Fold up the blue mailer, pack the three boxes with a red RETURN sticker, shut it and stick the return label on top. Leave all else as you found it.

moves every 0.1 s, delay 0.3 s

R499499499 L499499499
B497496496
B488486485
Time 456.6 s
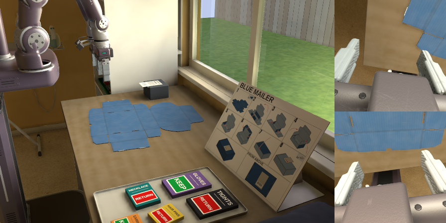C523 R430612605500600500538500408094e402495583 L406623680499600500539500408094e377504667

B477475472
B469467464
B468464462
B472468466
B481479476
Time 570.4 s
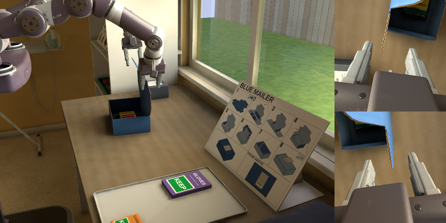C523 R482612573490591541596498528055e427528538 L458612653513591460404502473055e394531649

R498523510 L504524488
R498513506 L501514493
hold
hold
R498499499500500500460 L498498499500499500460
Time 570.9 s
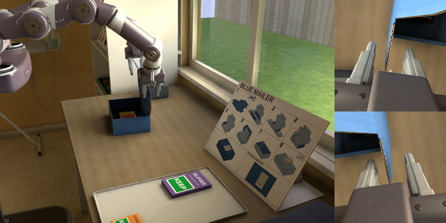C523 R482625577493590542597497524045e429535541 L462625648513590459403503477045e398541647

R499499500500500500460 L499499499500500500460
R499499500500500500460 L499499499500500500460
hold
hold
hold
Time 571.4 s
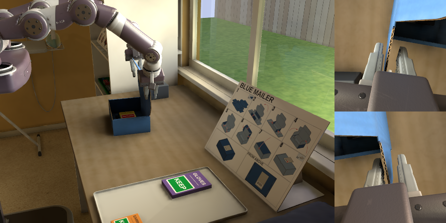C523 R482625578493590542597496523009e429535541 L462625647513590459403504477009e398541647

hold
hold
R498498499 L497498499
R497497499
L498498499
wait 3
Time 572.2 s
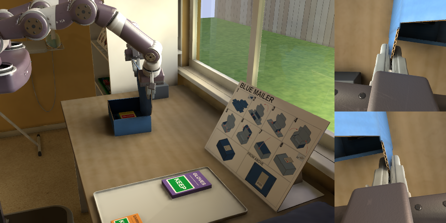C523 R482625577493591542597496523007e428534541 L462625647513590459403503476006e398541647

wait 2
R495499500501509499500 L495499498500491498500
R491499500502519498500 L492499496500482496500
R488499500502522497500e496486500 L489498495499478496500e493467497
R488499500502522497500e491479502 L489499495499478497500e497483499
R488500502502522497500e497488503 L491501494498478497500e494479495
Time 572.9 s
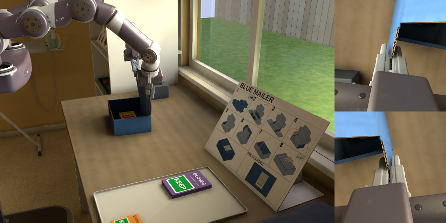C523 R480625577501590544599494510007e427529541 L461625647521590462407506464006e396534646

R488501503503522498500e492484506 L492501493498478496500e496479494
R488501503503522497500 L491502492498478495500e495483493
R488501503503522497500e496494505 L491501492499478496500e494488490
R488501503502522498500 L491501491498479497500
R490501504502522499500 L492501491498479498500
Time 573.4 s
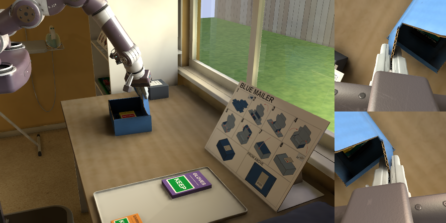C523 R476625577524586544595490469007e422519542 L456625645542587472430511429006e392521644

R491502505502522500500 L494502491497479498500
R492502505502521500500 L495502491497479498500
R492501505503521500500 L496501491497479498500
R492501505503521500500 L496500491497479498500
R493500505503521500500 L497500491496479498500
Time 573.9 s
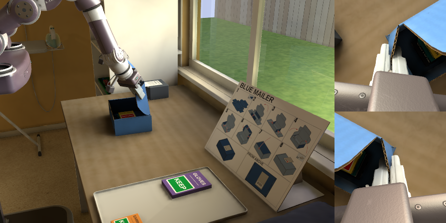C523 R472626578543583535573491433007e418515548 L453626642554584489466509407006e390517638

R494500506503521500500 L497500491496480498500
R495500506503521500500 L498500491496480498500
R495501506504521500500 L498501491496479497500
R493502506505521498500 L497502491496480495500
R491503504505519494500 L495503491497482492500
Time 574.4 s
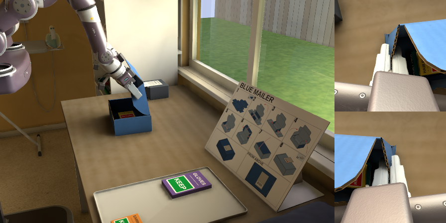C523 R469626581554581521540497409007e413515557 L452626638558581506506503400006e387518628

R488506502506513489500 L491507492500487487500
R486509500506507484500 L487510494502493483500
R485512498505502480500 L485512495504498480500
R485514497504499478500 L484514496505501479500
R486514497504497478500 L485515497506503479500
